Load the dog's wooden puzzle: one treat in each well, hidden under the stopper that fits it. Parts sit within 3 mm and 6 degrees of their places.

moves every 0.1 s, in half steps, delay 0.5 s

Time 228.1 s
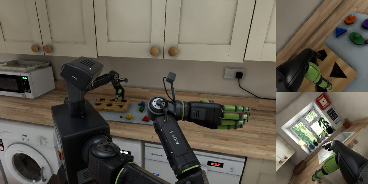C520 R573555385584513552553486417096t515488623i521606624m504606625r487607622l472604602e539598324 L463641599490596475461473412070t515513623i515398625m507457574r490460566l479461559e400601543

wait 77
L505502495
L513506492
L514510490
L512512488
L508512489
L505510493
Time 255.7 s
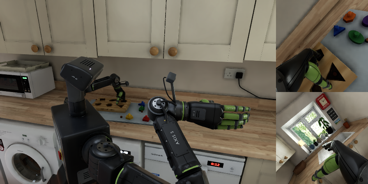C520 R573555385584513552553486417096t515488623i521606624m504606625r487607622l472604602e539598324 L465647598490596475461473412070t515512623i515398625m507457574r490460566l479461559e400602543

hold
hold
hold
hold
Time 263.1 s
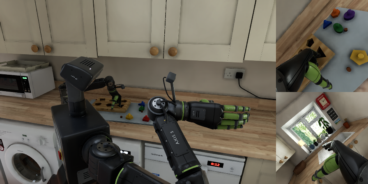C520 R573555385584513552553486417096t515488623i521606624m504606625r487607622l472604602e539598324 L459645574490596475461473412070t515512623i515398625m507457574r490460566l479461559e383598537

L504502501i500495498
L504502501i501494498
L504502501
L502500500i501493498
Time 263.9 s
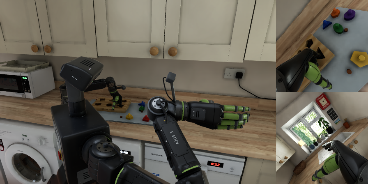C520 R573555385584513552553486417096t515488623i521606624m504606625r487607622l472604602e539598324 L460647574491596475461474412070t515512623i515397625m507457574r490460566l479461559e385598537

L501476504i500503501
L499480506i500503501
L499484504
L500490502
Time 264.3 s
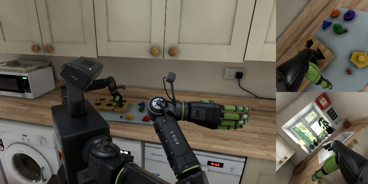C520 R573555385584513552553486417096t515488623i521606624m504606625r487607622l472604602e539598324 L461646575490596475461473412073t515512623i515391622m507457574r490460566l479461559e385599538

L500494500
hold
hold
hold
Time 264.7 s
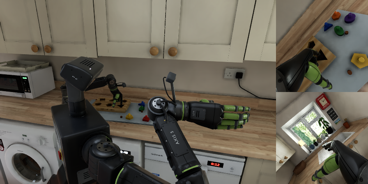C520 R573555385584513552553486417096t515488623i521606624m504606625r487607622l472604602e539598324 L461642576490596475461473412072t515512623i516394623m507457574r490460566l479461559e386598538

hold
hold
hold
hold
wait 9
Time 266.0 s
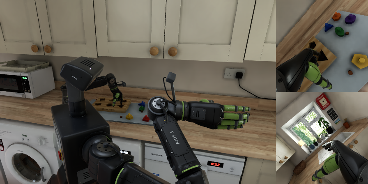C520 R573555385584513552553486417096t515488623i521606624m504606625r487607622l472604602e539598324 L461641576490596475461473412072t515512623i516394623m507457574r490460566l479461559e386598538

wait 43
L504478497t500491502i499508502
L508462499502496498500t500482502i499519502
L516466499505486491500
L524478498508476485500t500488500i500512500
L530486497511472480500t500490500i500511500
L532492497511470478500t500487500i500512500
L534494496511468478500t500488500i500512500
L536494496511468478500t500490500i500505500
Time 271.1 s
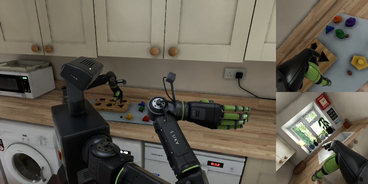C520 R573555385584513552553486417096t515488623i521606624m504606625r487607622l472604602e539598324 L462636576492597475463474411053t515500625i515408626m507457574r490460566l479461559e387598539

L536496496510470476500t501502500i501502500
L536498496510470476500t501498499i501507499m500500499r500500499l500500499
L534498496509470478500t500497500i500503500m499500500r500499500l500500501e515502508
L534500496509470478500t500496499i500503499l500501500e522502509
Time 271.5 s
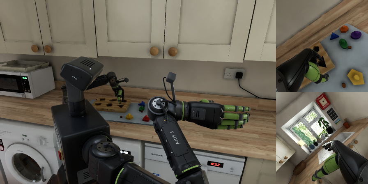C520 R573555385584513552553486417096t515488623i521606624m504606625r487607622l472604602e539598324 L470634577511598483480485403031t515486625i515422626m507457574r490460566l479461559e387598539

L536502496511468478500t500498500i500498500r500500501l500500501e526504510
L534506496511468478500t500499500
L534508494511470478500
L532514495511470478500
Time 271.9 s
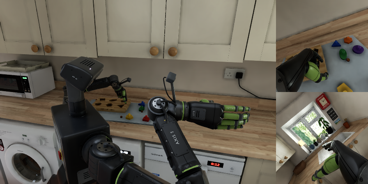C520 R573555385584513552553486417096t515488623i521606624m504606625r487607622l472604602e539598324 L478634577530595495501495400023t515481624i515429625m507457574r490460566l479461559e389599539

L532516495511470478500
L532518497511468478500
L532520497511468478500
L532520495509470478500
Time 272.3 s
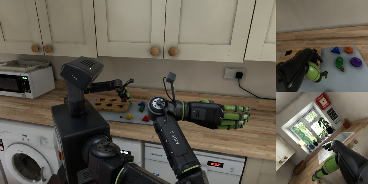C520 R573555385584513552553486417096t515488623i521606624m504606625r487607622l472604602e539598324 L486635577545589511523500403020t515478624i516429625m506457574r490460567l479461560e395600541

L526516496507476483500
L520512497508480487500
L510506498505488491500
L502500498
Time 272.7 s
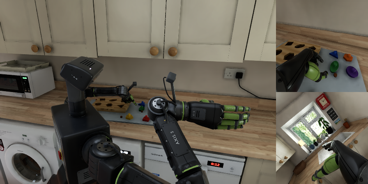C520 R573555385584513552553486417096t515488623i521606624m504606625r487607622l472604602e539598324 L494638577554579529545502411020t515478624i516428625m506457574r490460567l479461560e403604543

hold
hold
hold
hold
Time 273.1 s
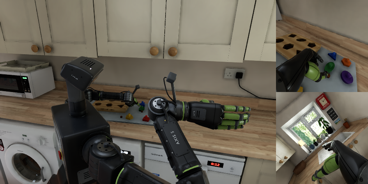C520 R573555385584513552553486417096t515488623i521606624m504606625r487607622l472604602e539598324 L500642577557571542559500419020t515478624i516428625m506457574r490460567l479461560e413610544

hold
L509508517
L518518536500502500500
L523526543
L523526539502502500500
L519526527
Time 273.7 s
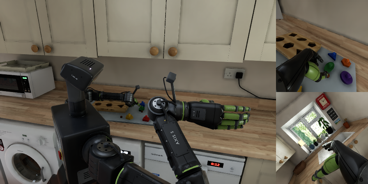C520 R573555385584513552553486417096t515488623i521606624m504606625r487607622l472604602e539598324 L500642577557570542560500420020t515478624i516428625m506457574r490460567l479461560e413610544

L512522514
L507512505
hold
hold
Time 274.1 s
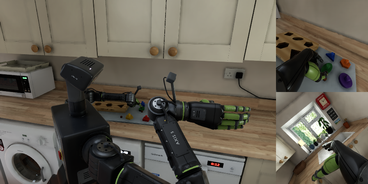C520 R573555385584513552553486417096t515488623i521606624m504606625r487607622l472604602e539598324 L503645583557570542559500419020t515478624i516428625m506457574r490460567l479461560e416612544

hold
L498498498
hold
hold
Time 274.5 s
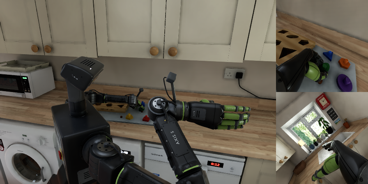C520 R573555385584513552553486417096t515488623i521606624m504606625r487607622l472604602e539598324 L507650587558570542558501419020t515478624i516428625m506457574r490460567l479461560e419614543

Lt500495500i500504500
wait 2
Lt499496500i499504500
hold
Lt500496500i500504500
Lt500496500i500504500
Lt500496500i500504500
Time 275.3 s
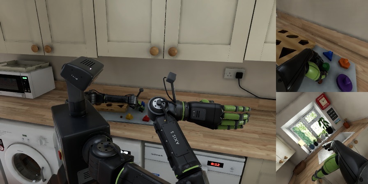C520 R573555385584513552553486417096t515488623i521606624m504606625r487607622l472604602e539598324 L507650587558570542558501419016t515474624i516431625m506457574r490460567l479461560e419614543

Lt500496500i500504500
Lt500496500i500505500
Lt500499500i500502500
Lt501495498i501506498m500500499r500500498l500500499
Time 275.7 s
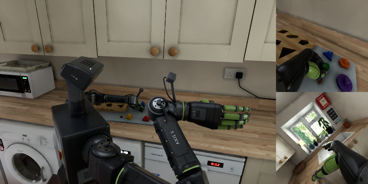C520 R573555385584513552553486417096t515488623i521606624m504606625r487607622l472604602e539598324 L507650587558570542558501419009t515470624i515435625m506457574r490460567l479461560e419614543

Lt501490497i502510497m501500497r500500497l501500497
hold
L496486501t501489497i501510497m500500497r500500497l501500497e496488503
L490464502500502500500m500500497r500500497l500500497
L467446511500508500500t501489497m500500497
L437440525500518500500i502511497m500500497r500500497l500500498
L412440535500524500500m500500497r500500497l500499498
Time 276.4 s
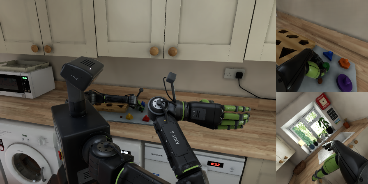C520 R573555385584513552553486417096t515488623i521606624m504606625r487607622l472604602e539598324 L507650587558570542558501419004t515467624i516439625m506457573r490460565l479461559e419614543

L399446539500528500500t501489496i502511496m500500497l500499498
L397462541500528498500m500500497r499499498l500499498
L396478543500528498500
L393492542500528500500m500499498r500499498l500499498
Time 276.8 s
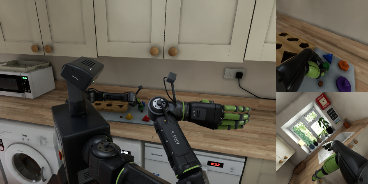C520 R574555385584513552553486417096t515488623i521606624m504606625r487607622l472604602e539598324 L504644588559570541556501417003t515466624i515439625m507456569r491460561l479461555e415610544

L389500542500528500500
L395506540498526500500
L405508538500524500500m500499499r499498499
L416510534500522500500e469482475
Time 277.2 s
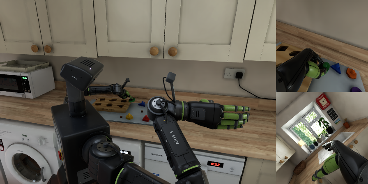C520 R573555385584513552553486417096t515488623i521606624m504606625r487607622l472604602e539598324 L484634596565570529540501408003t515466624i516439625m507456565r490460558l479460553e390601540

L426508528500520500500e479492481
L441504524502516498500
L464504514502510500500
hold
